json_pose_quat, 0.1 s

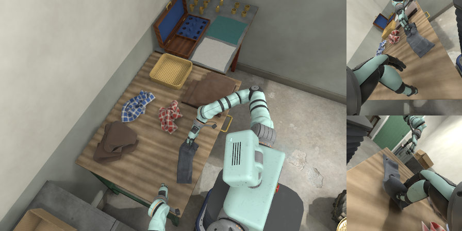R 406 -170 840, 8 31 -95, 21 92 32, 5, tips 13 28 105, 18 44 106, 8 46 106. L 390 161 892, 0 0 -100, -47 88 0, 58, tips 13 -4 105, 17 -75 106, 4 -75 105. Base. Camera 175 356 2148, 27 -43 -86, -89 -45 -5
{"right": {"position": [0.406, -0.170, 0.840], "rotation": [0.020, 0.113, 0.980, 0.163], "gripper": 0.005, "thumb": [0.013, 0.028, 0.105], "index": [0.018, 0.044, 0.106], "middle": [0.008, 0.046, 0.106]}, "left": {"position": [0.390, 0.161, 0.892], "rotation": [0.001, 0.240, -0.971, -0.001], "gripper": 0.058, "thumb": [0.013, -0.004, 0.105], "index": [0.017, -0.075, 0.106], "middle": [0.004, -0.075, 0.105]}, "base": [0.000, 0.000, 0.000]}

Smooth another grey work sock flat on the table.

{"right": {"position": [0.408, -0.165, 0.850], "rotation": [0.014, 0.100, 0.989, 0.110], "gripper": 0.000, "thumb": [0.017, 0.062, 0.087], "index": [0.015, 0.020, 0.093], "middle": [0.004, 0.033, 0.098]}, "left": {"index": [0.018, -0.074, 0.106]}}
